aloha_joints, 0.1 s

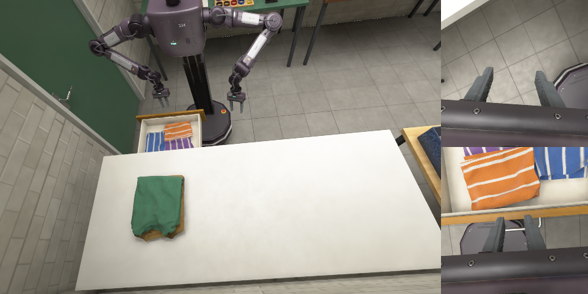R joints 2 75 -66 134 -7 -55 89, 267 -205 851, 37 5 -93, 3 -100 -5, 27. L joints 40 82 -74 125 -41 -36 84, 394 301 901, 40 -1 -91, -46 -87 -20, 60. Torso joints 817. Base. Camera 1224 265 2014, -45 -6 -89, 3 100 -9
[0.698, 1.439, -1.293, 2.185, -0.707, -0.622, 1.471, 0.55, 0.032, 1.312, -1.151, 2.346, -0.119, -0.962, 1.561, 0.25, 0.817, 0.000, 0.000, 0.000]

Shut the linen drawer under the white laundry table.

[0.698, 1.440, -1.293, 2.186, -0.706, -0.623, 1.471, 0.55, -0.026, 1.265, -1.321, 2.344, 0.398, -1.001, 1.139, 0.18, 0.817, 0.000, 0.000, 0.000]
